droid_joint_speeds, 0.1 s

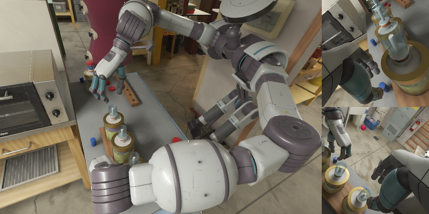R joints 134 11 -89 85 -103 67 -133, 781 226 272, 0 2 -100, 85 53 1, 47, tips 22 24 153, 34 91 155, 9 92 155. L joints 123 59 -99 64 129 -71 -72, 820 490 94, 0 0 -100, -36 93 0, 36, tips 22 -30 153, 34 -86 155, 9 -86 154. Torso joints 398. Camera 783 772 673, -27 -71 -64, -96 27 11

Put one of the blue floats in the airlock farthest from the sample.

[0.00, 0.01, 0.00, 0.02, 0.00, 0.00, 0.01, 0.60, 0.000, 0.000, 0.000, 0.000, 0.000, 0.000, 0.000, 0.000, 0.000, -0.14, 0.01, 0.04, 0.05, -0.02, 0.11, -0.04, 0.70, 0.000, 0.000, 0.000, 0.000, 0.000, 0.000, 0.000, 0.000, 0.000, 0.000]
